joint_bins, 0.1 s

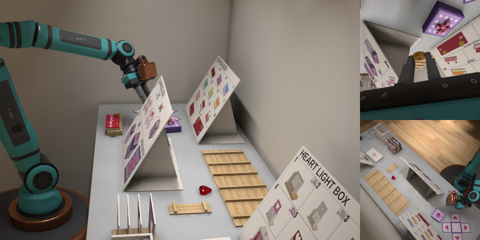R joints -9 -20 126 -42 65 85, 509 -68 139, 31 -57 -76, 87 49 0, 23. Base. Camera -42 -1736 727, 36 86 -36, 93 -37 3

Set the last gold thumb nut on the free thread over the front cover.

130 119 137 131 119 113 29 128 128 128
